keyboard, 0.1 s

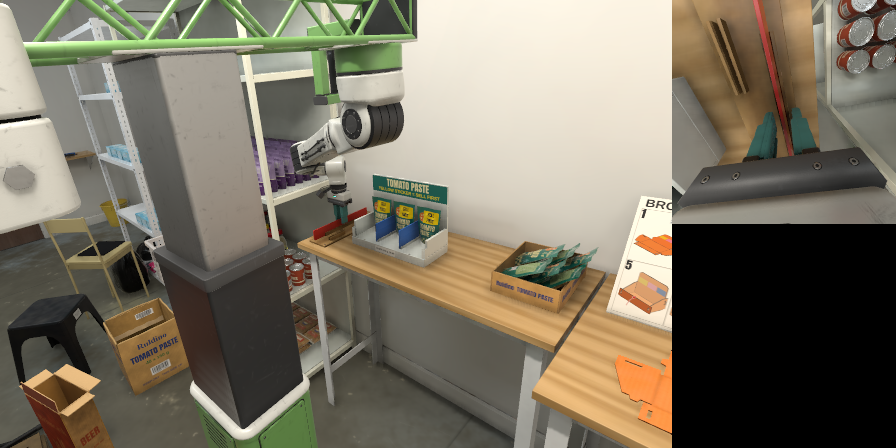R -30 585 1473, 1 100 1, -70 0 72, 24. Base. Camera 631, -3 38 92, 100 9 0

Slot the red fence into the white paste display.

> x24
